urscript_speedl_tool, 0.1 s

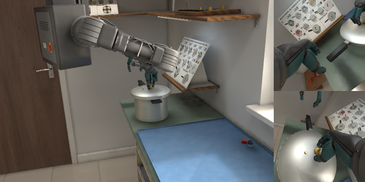R 55 487 1600, -1 100 0, 35 1 94, 40, tips 15 19 125, 24 74 125, 6 75 125, -10 41 66. L -36 442 1866, 1 100 1, -100 1 -4, 60, tips 15 -9 124, 21 -84 125, 4 -84 125, -12 -85 122. Base. Camera 687, -2 31 95, 100 6 0

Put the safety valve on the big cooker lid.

speedl(in_tool([-0.023, -0.017, -0.140, 0.02, -0.08, 0.09]), a=5) # right
rq_move(117) # right
set_thumb([0.000, 0.000, 0.000]) # right
set_index([0.000, 0.000, 0.000]) # right
set_middle([0.000, 0.000, 0.000]) # right
set_ring([0.000, 0.000, 0.000]) # right
speedl(in_tool([0.000, 0.000, 0.000, 0.00, 0.00, 0.00]), a=5) # left
rq_move(96) # left
set_thumb([0.000, 0.000, 0.000]) # left
set_index([0.000, 0.000, 0.000]) # left
set_middle([0.000, 0.000, 0.000]) # left
set_ring([0.000, 0.000, 0.000]) # left
set_base([0.000, 0.000, 0.00])
